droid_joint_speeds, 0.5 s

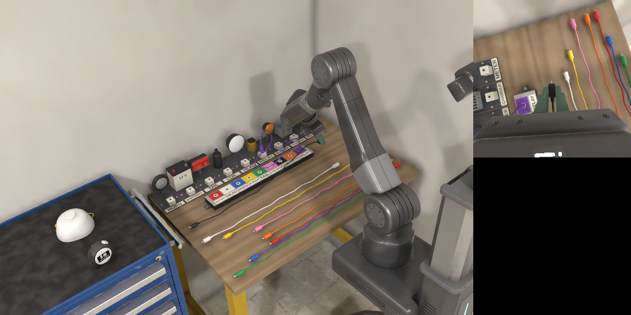R joints 7 47 85 -30 54 -67, 570 -215 118, -8 -40 -91, -98 19 0, 13. Torso joints 465. Base. Camera -547 872 1205, 68 -42 -59, -58 -81 -9

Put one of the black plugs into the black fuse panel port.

[0.08, -0.17, -0.35, 0.78, 0.39, -0.17, 1.00, 0.000, 0.000, 0.000, 0.000]
